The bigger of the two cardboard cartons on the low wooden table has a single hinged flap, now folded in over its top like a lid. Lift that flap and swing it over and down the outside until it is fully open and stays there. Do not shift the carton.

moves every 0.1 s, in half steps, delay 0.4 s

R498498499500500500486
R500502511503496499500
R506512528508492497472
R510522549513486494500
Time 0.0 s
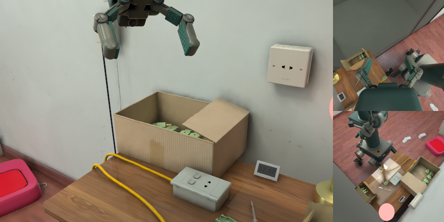C524 R493518328523564427407492463070

R515530571516478491482
R517534587519474490500
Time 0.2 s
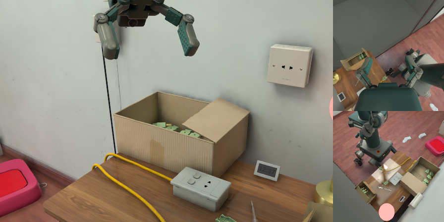C524 R493518328524564427407492463067

R519532594521474491479
R518530595523474492500
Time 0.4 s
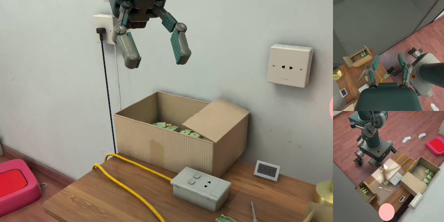C524 R494520332527566430409495459041

R517528597525474493480
R519526598522476494500
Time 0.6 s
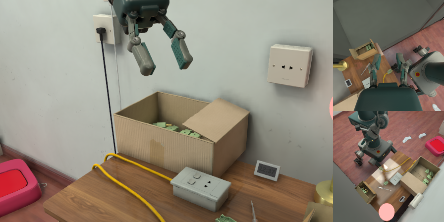C524 R495523339533569435412499453035

R518526600521476496500
R516526599520478497500
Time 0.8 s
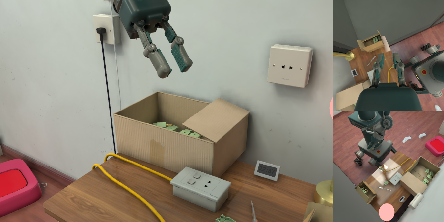C524 R498528351544572446418507443015

R514526598520480497500
R511528595518482499500
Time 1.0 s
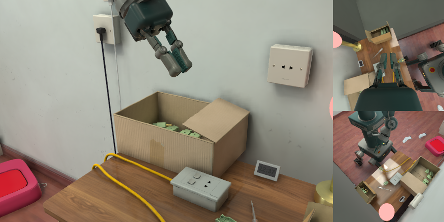C524 R500531362550575457424515437000

R509532596517484500500
R507536595514484501500
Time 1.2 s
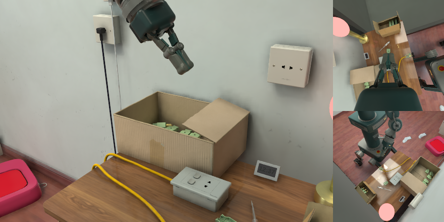C524 R501533370553577464428519433000

R503540594514486503500
R500546591511490504500
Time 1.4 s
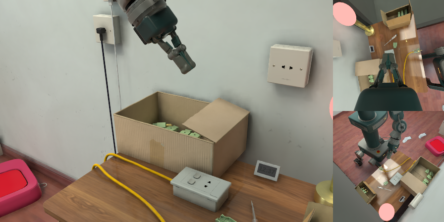C524 R504537384557579476435526429000

R497550587510490506500
R494554584510492506500
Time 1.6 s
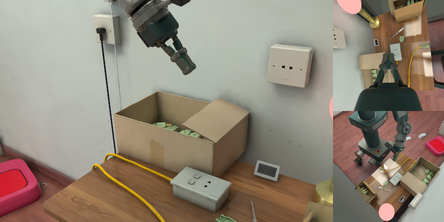C524 R505541394558580483439529427000

R491558582509494506500
R488562573506494507500
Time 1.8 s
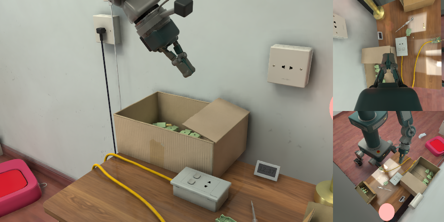C524 R505546404557581489441532425000

R484562567506496507500
R485554552504498506500
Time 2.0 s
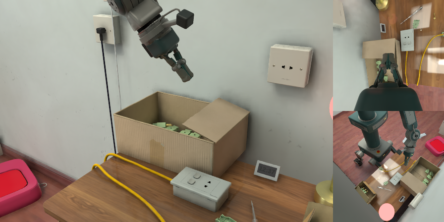C524 R505552414556583494443533424000

R488538536502498505500
R493520519
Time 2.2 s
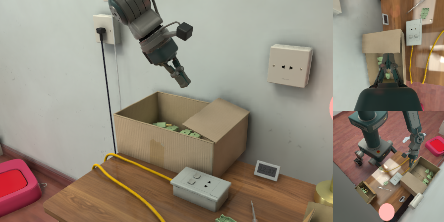C524 R504559423554584497444533424000

R497506507
hold
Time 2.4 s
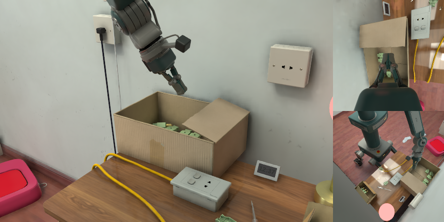C524 R503564428552585499444533424000

hold
hold
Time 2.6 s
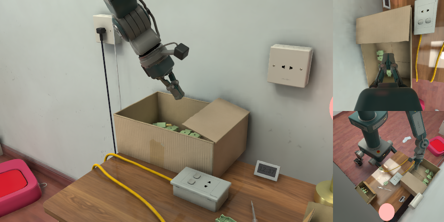C524 R501569433550586499444532424000

hold
hold
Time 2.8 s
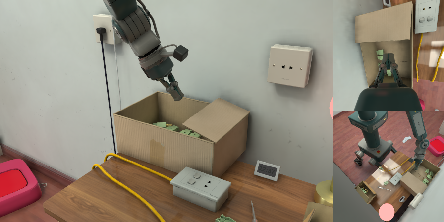C524 R501570434550586500444532424000

R500494496
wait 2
R501500498
R504518500495502496500
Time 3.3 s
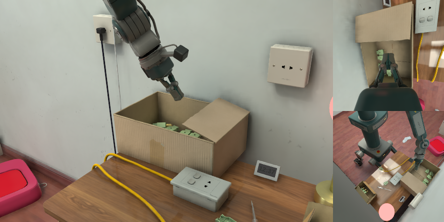C524 R501570434550586500444533424000

R510538502493504491500
R516554498492504488500
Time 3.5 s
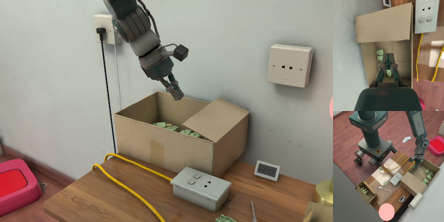C524 R501570433550586500444533424000

R519556490492504488500
R519552484493504491500
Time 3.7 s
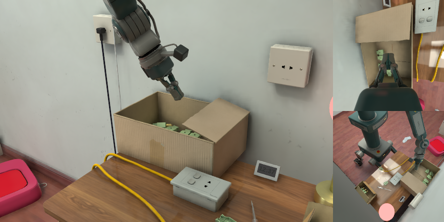C524 R501570433550586500444533424000

R519540484498502495500
R522526483
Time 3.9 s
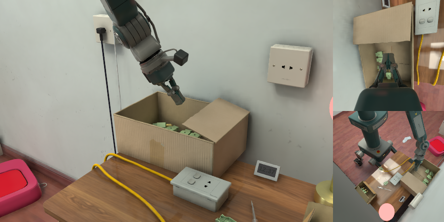C524 R502575434553585497444532424000

R522510483501500498500
R519490484
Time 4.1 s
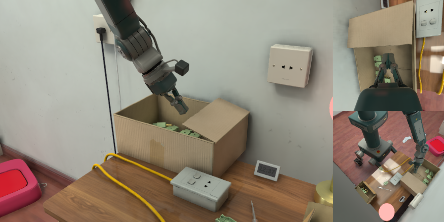C524 R504579433555583494444532424000

R515472489
R514458491501500503500
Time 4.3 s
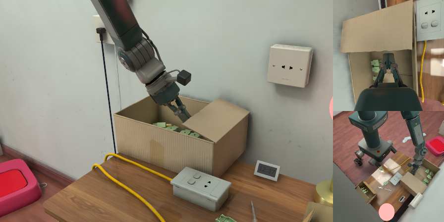C524 R506585432558581491444531424000

R516452487501498507500
R525446482503498510500
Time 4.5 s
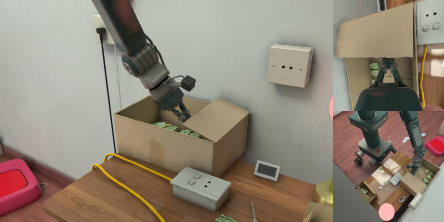C524 R508588430558581491444532424000

R531448476505496515500
R540450469510494519500
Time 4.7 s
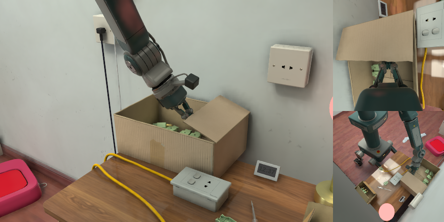C524 R510585428558581491444532424000

R547456463513492520500
R553468459516492519500
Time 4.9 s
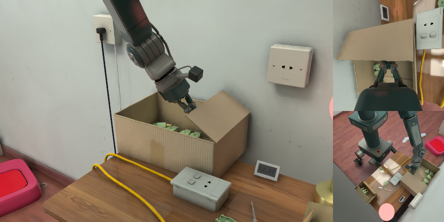C524 R512580427557582492444532424000

R556480458517492516500
R558494457516494513500
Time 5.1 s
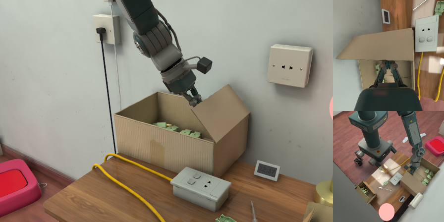C524 R515575425552585494443530423000

R558508458513496510500
R552526461511496511500
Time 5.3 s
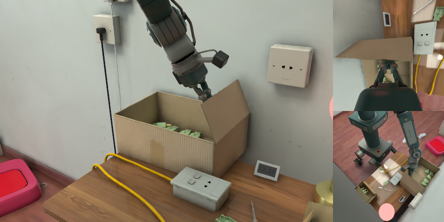C524 R519571422548588498443529423000

R545542464507496516500
R538556470505496519500
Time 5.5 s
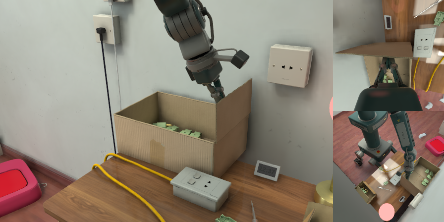C524 R527568416541591507443531424000

R528564479506496524500
R513570490510492528500
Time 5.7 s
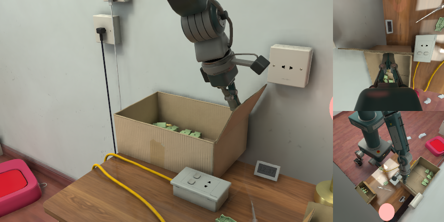C524 R533569412537592512443533424000

R500572500516488530500
R486566507521488528500
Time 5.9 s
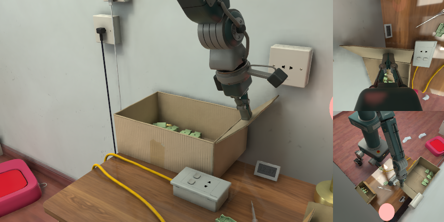C524 R539574408532594515443532425000

R474558516524488525500
R468546520524488520500
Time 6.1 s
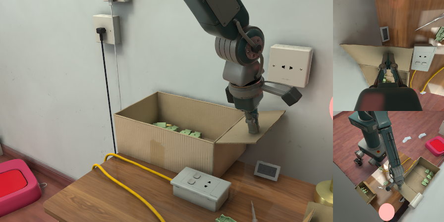C524 R541579406526595517441529424000

R465534523521490517500
R465520523519492512500
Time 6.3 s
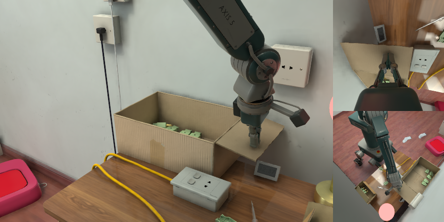C524 R542590405511597523441525423000

R468512520515496506500
R474506517510498502500
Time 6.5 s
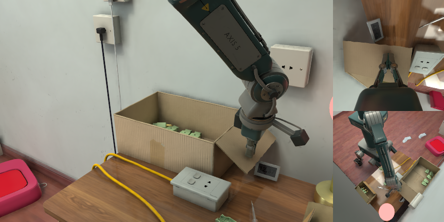C524 R540596407501595532442527423000

R480502513
R487498506503500499500
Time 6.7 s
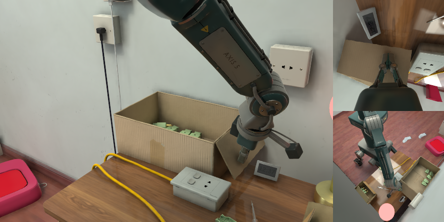C524 R537601409493592540443529423000

hold
hold
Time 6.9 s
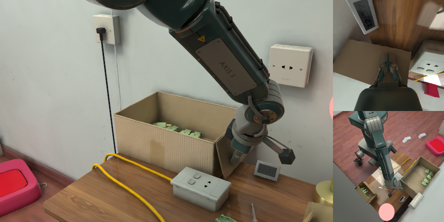C524 R533603411490589545444532424000

R498496499
hold
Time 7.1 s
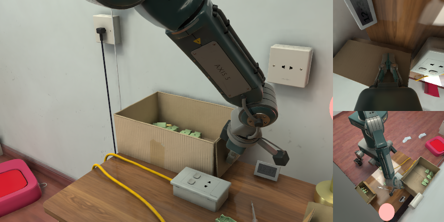C524 R532603413490588546444533424000

hold
R497496501
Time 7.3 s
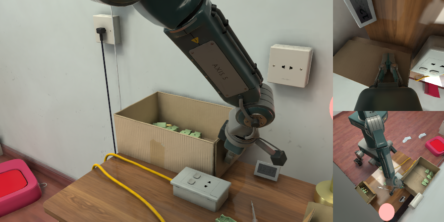C524 R531603413490588547444534424000

R497496503
hold
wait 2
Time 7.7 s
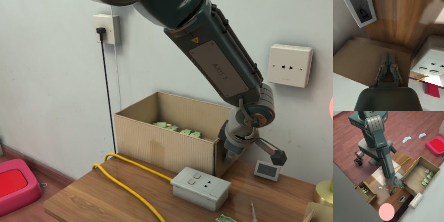C524 R531603413490588547444534424000

R508482490499500502500
R518466481
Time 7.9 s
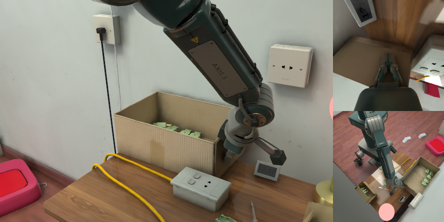C524 R531603414490588547444534424000

R518446477
R509432478498500499524
R503414475496500499500
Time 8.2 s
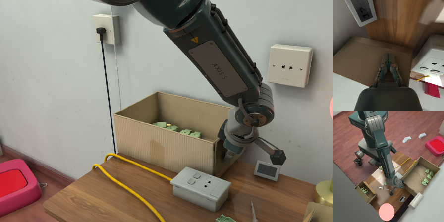C524 R531603414490588547444534424000

R497406471495502496540
R493402465493502495534
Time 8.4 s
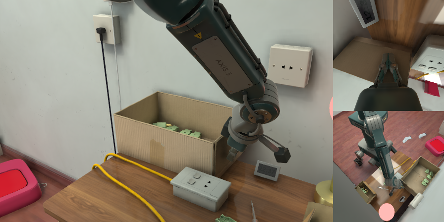C524 R533600412490588547444534424000

R488404461494502493536
R485408462494502493500
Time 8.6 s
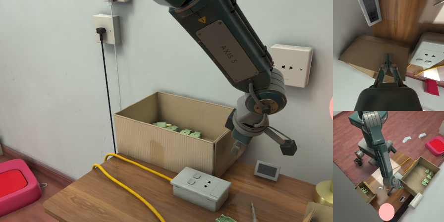C524 R534593409490588546444533424002

R483414463496502494500
R484432470496502494500
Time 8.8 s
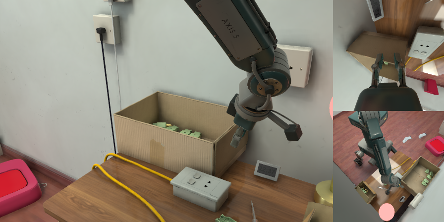C524 R534583406492589545444533424034

R487454480
R493476491
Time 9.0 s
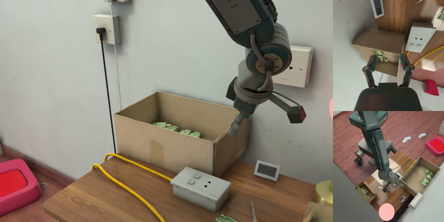C524 R533573402494590543444533424056

R497490497
hold
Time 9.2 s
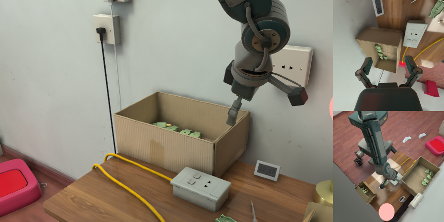C524 R531566399496591542444533424070

hold
hold
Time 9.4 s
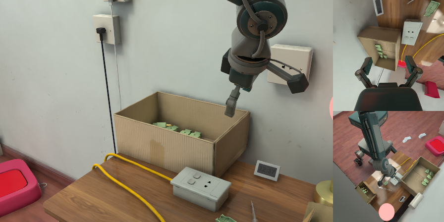C524 R530559396498591541444533424070

hold
hold
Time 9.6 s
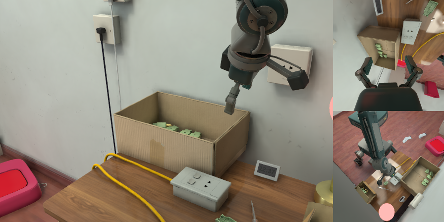C524 R529558395498591541444533424070

hold
hold
